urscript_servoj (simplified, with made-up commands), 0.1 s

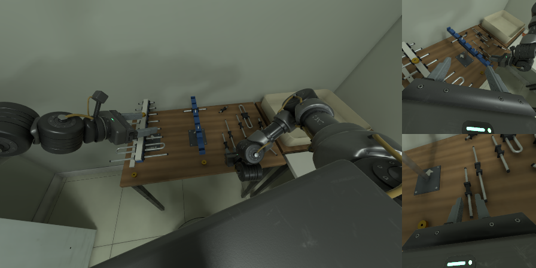R joints 67 40 -127 128 -50 -98 -5, 419 -300 50, 78 -15 -60, -19 -98 0, 28. L joints 69 38 -60 130 -56 -21 -80, 489 36 320, 36 -77 -53, -90 -43 0, 80. Torso joints 797. Base. Head -20 53. Camera 120 -25 684, 57 -21 -80, -35 -94 0
right: servoj([1.1721, 0.7011, -2.2155, 2.2426, -0.8734, -1.7028, -0.0821])
right: rq_move(189)
left: servoj([1.1992, 0.6659, -1.0463, 2.2642, -0.9803, -0.3650, -1.3900])
left: rq_move(69)
set_torso([0.797])
set_base([0.000, 0.000, 0.0000])
set_head([-0.3578, 0.9210])

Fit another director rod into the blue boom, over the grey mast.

right: servoj([1.1716, 0.7029, -2.2120, 2.2430, -0.8692, -1.6996, -0.0899])
left: servoj([1.1983, 0.6670, -1.0457, 2.2631, -0.9793, -0.3635, -1.3918])
